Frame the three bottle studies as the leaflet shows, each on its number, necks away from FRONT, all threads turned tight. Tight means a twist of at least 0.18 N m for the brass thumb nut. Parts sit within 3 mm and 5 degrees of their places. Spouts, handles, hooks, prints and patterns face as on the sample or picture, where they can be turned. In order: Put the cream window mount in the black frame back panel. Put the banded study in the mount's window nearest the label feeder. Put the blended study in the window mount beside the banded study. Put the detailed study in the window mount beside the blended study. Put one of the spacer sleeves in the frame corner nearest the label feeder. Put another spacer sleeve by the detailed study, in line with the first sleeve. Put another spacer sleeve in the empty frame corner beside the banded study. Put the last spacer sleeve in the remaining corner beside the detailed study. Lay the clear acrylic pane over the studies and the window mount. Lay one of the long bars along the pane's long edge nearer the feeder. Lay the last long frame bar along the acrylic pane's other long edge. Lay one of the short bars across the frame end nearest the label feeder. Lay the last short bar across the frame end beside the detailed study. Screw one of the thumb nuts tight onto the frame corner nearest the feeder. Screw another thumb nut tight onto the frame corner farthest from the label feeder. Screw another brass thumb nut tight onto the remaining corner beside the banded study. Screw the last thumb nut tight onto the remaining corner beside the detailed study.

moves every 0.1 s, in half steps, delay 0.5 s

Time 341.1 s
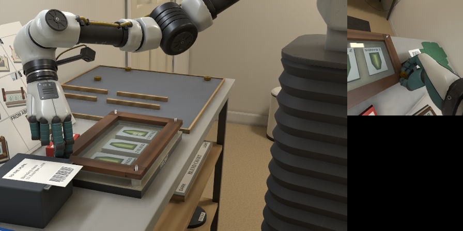C521 R446590440500600500539500408015t514531623i524563624m505561623r491540563l479539557e502539505

R505496499499596502500t506517495i499492498m500494498r500501498l500501498
R505496499500602500500t506514496i498493498m499495498r500501498
R504496498500612500500t505511497i498494498m499496498l500501499
R504496498500618500500t505510497i499494498r500501499l500501499
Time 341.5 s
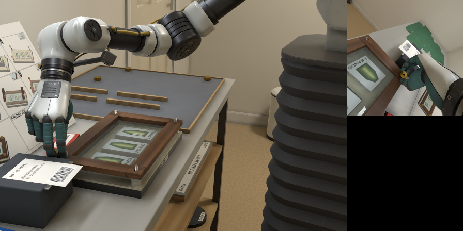C521 R447590440500600501476501403016t512531623i523562625m506561624r490540559l479540554e508547520

R504496498502622501500t505514496i499492497m500495498r500502499
R504496498502622501500t505520493i499489496m500492497
R502496497502622501500t505525491i498486496m500490496
R502496497502622501500t505527489i498485495m500489495
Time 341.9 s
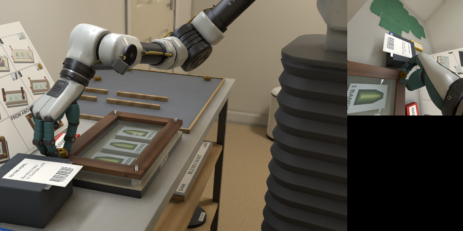C521 R447590440500600500420500440017t514530624i523563625m506562624r490541557l478541552e517556516

R502494497503622499500
R502494497503612499500t506526490m500490496
R502494497502598501500t506524491i497487495m500491496
R502494497502580501500t506521493i498489496m500492497
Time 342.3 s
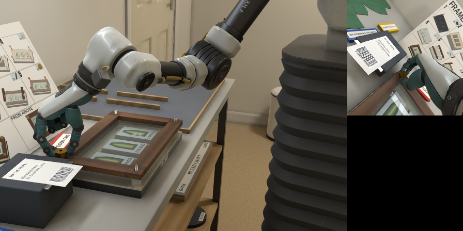C521 R447590440501600500400501507017t515531624i524563625m506561624r490542556l478541551e525559494

R501494498502552501500t506519494i498491497m500493497
Rt506517495m500494498
R503494499500504500500t506516495
Rt506515495i499491497
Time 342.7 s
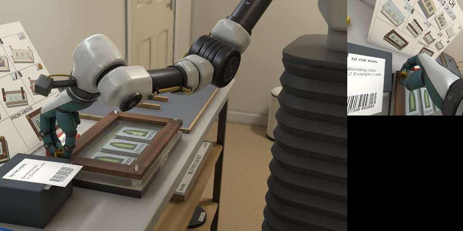C521 R447590440500600500439500579016t513531624i524562625m506561624r490543556l478541551e523546474

Rt506516495
R501494498t506519494i498489497m499492497
Rt506522493i498487496m499491496
Rt506522492
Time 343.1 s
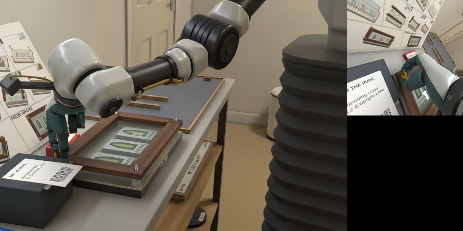C521 R447590440500600500459500591017t514531624i523563625m506562624r490543556l478541551e521538468

R502496501
Rt505521492
R502496501
hold
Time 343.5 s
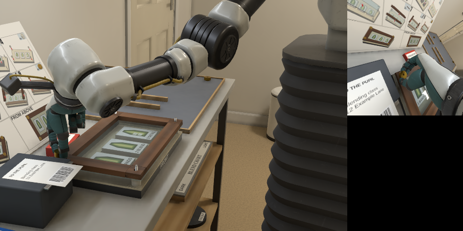C521 R447590440500600500458500591017t515531624i524563625m506561624r490543556l478541551e521538468

Rt503513496i498492497m500495498
R500494500500498500500t501502500i500499500m500499500
R501494498500484500500t500498500i500502500m500502500
R501494498500456500500t500497500i500504500m500504500
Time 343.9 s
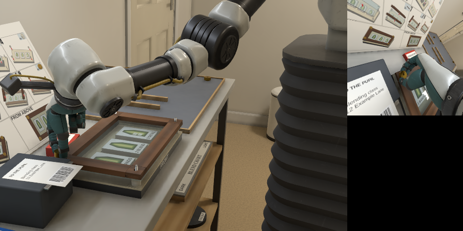C521 R447590440500600500458500591016t515531624i524563625m505561624r490543556l478541551e521539468

R503496499500430500500t500495500i500505500m500506500r500499501l500499501
R502496501500406500500t500495500i500505500m501506500r500497503l500499504
R503496502500390500500i500503500m501506501r500498506l500499503
R502494504500382500500i500501500m501503501l501499506
R502494504500380500500m500500501r500500503l501499504
R502494501500378500500r500500502l501499504
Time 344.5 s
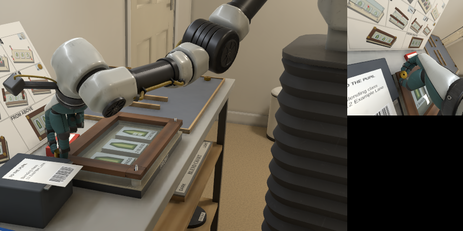C521 R447590440500600500443500582023t515528624i524567625m505565624r490543556l478541551e523547474

R503496499499376502500r500500502l500500502
R503494499497378501500r500500502
R503496499498382499500r500500502l500500501
R502494501498390499500r500500502
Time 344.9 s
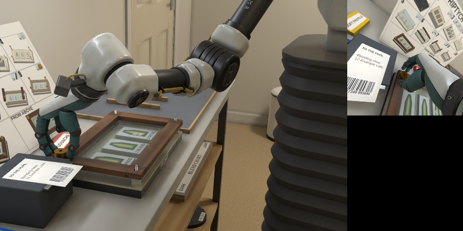C521 R447590440501600501401500512032t515524624i524570625m506571625r490540562l479540557e525559495

R500496500498398499500
R500494500498404499500
R500494500499406497500
R501496498499408497500m501503500
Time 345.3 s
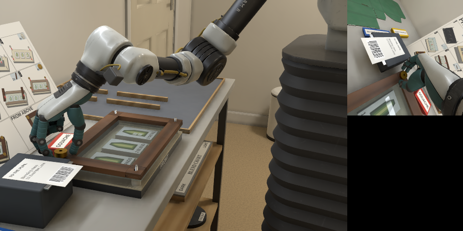C521 R447590440499600501418500443031t515524624i524570625m506570625r490540564l478539559e517556516

R502496497498412499500
R503496495498416499500m501505501
R505496496500418500500m501507502
R508496495501442498500
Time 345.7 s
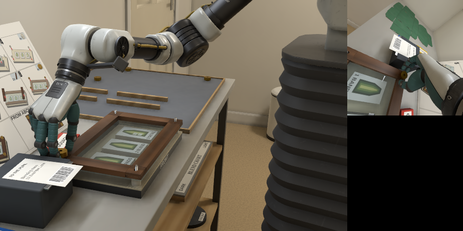C521 R447590440499600501473501404030t515524624i524570625m506567625r490540566l479539560e507546520

R509496496501472498500m501507501
hold
Rm500507501
hold
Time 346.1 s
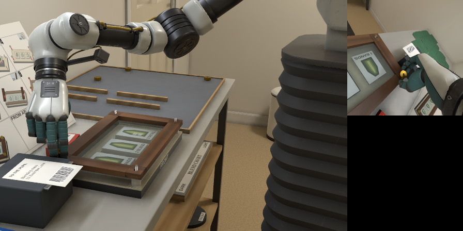C521 R446589440499600499530500405030t515524624i524570625m506567624r490540566l479539560e502539504

Rt500504501i500495500m500498501
R505498499m500496501
R505498499503502499500t500504500i500495500m500495500
R503498502503504499500t500501500
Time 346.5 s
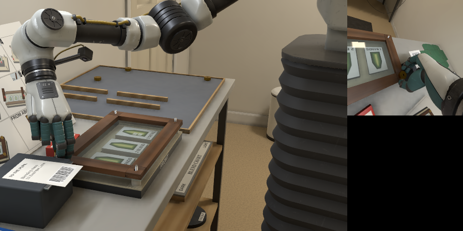C521 R447589440499600499548499412031t515524624i524570625m507569625r490540566l479539560e501536499

R503498502500506500500t501510497i499496499m499496498r500500499l500500499
R505498503500510500500t502524492i498490497m499491496r500500497l500500497
R503496502500526500500t504537484i497484494m499485493l501500497
R504496500500554500500t506540480i497481492m499484492r500500497
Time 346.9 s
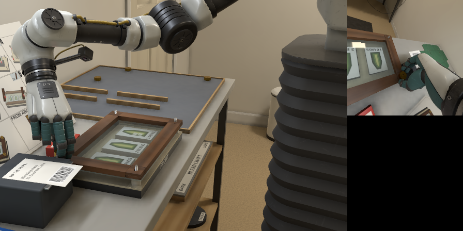C521 R447590440500600499547500412024t515526625i524566625m507566626r490540566l479539560e502536499

R504494500500578500500t507539481i497480492m499484492r500500497l501501498
R505494499500588500500t507537482m500485493l501500498
R505494499500590500500t507533485i498482493m501487494r500500497l500500498
R504494498499592502500t506527489i499486495m501490496r500500497l500500498
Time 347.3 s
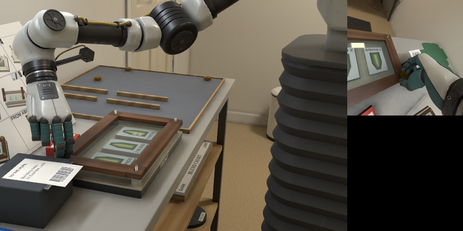C521 R447590440500600500543500410017t514530623i523563625m506562624r490540564l478539558e502538502

R505496499499594502500t505523492i500489497m500492497l500500498
R505494499499598502500t505519494i499491498m500493498r500501498l500501498
R504496498500604500500t505516495i499492498m500494498l500501498
R504496498500614500500t505512497i499493498m499495498r499501498
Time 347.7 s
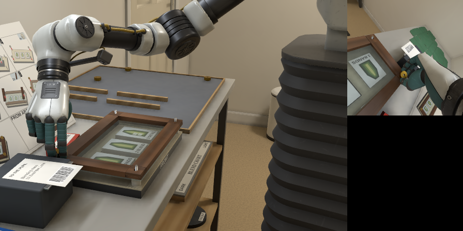C521 R447590440500600501486501401016t513531623i522563625m506561624r490540560l479539555e506546518

R502496497502620501500t505510497i499494498m499496498r499501499l500501499
R502496497502620501500t505510498l500501499
R504496498503622499500t505513496i499493497m500495498r500502499
R504496498503622499500t505518494i499490496m500493497
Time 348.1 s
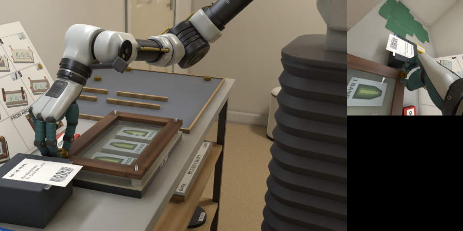C521 R447590440500600500436500424017t513531624i524563625m506562625r491540558l479540553e515554519

R502496497503622499500t505520493i498489496m500492497
R502494497502618501500t505524491i498487496m500490496
R503494499502608501500t506526490i498486496m500489496
R501494498503592499500t506526490i498486495m500489495
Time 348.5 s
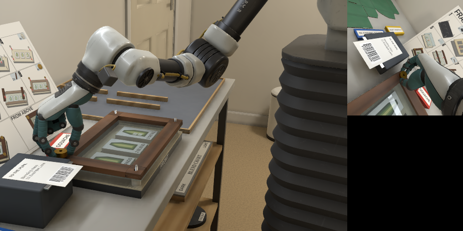C521 R447590440501600499400501503017t514530624i524563625m506562624r490542556l478542551e524559499

R501494498503572499500t506525490
R503494499503542499500t507522492i497488496m500491496
Rt507520494i498490497m499492497
Rt507518494m499493497
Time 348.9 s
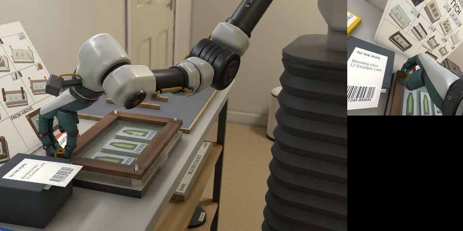C521 R447590440500600499426501567016t513531624i524563625m506562624r490543556l478542551e524549477

Rt506517495i499490497
Rt504514496i499492497m500495498
R503494499500498500500t502506499i499496499m500498499
R503494499500494500500t500499500i500501500m500501500
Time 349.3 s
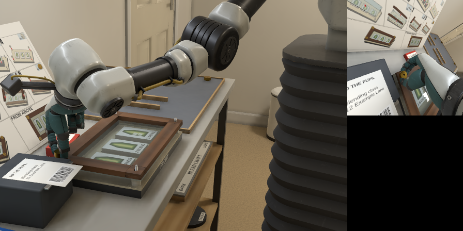C521 R447590440500600500458500591016t514531624i524563625m506562624r490543556l478542551e521538468

R503494499500470500500t500497500i500503500m500503500
R503494499500442500500t500496500i500504500m500504500
R502496501500418500500t500494500i500505500m501506500r500500503l500499503
R502496504500400500500m501507501r500499504
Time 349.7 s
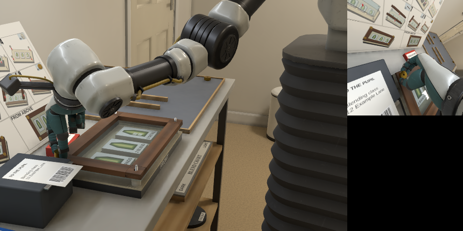C521 R447590440500600500459500591017t514531624i524563625m505562624r490543556l478542551e521539468

R503496502500386500500t501497500i500502500m501504501r500498507l501498506
R503494502500378500500m500501500
R502494501500378500500m500499500r500501503l500500503
R502496501500376500500r500500502l500500502
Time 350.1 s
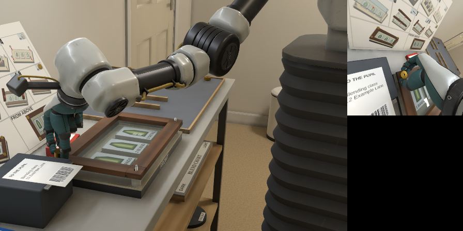C521 R447590440500600500431500572027t514526624i524568625m505567624r490543557l478541551e524549476

R503496499497378501500r500500502l500500502
R503494499497380501500r500499502
R503494499498386499500
R502494501498394499500r500499501
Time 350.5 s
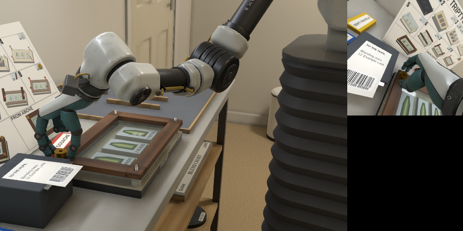C521 R447590440500600501400500501032t515523624i524570625m506571625r490541563l479539557e525559498

R500496500498400499500
R500496500498408499500
R501494498499408497500
R502496497499408497500
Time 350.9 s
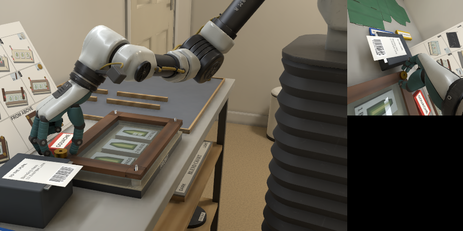C521 R447590440499600501430500429032t515523624i524570625m506570625r490541565l478539559e515555518

R503496495499412497500m501505501
R506496494498416499500
R508496495500430500500m501507502
R509496496501458498500m501507502
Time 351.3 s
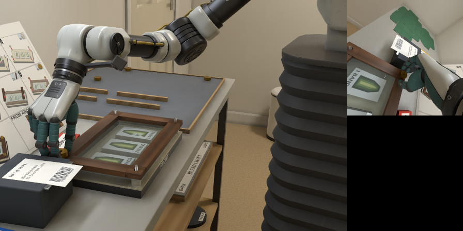C521 R447590441499600501480500402030t515523624i524570625m506566624r490540566l478539559e506546519

R508496498m501507501
R507496500501496498500m501507501
hold
hold
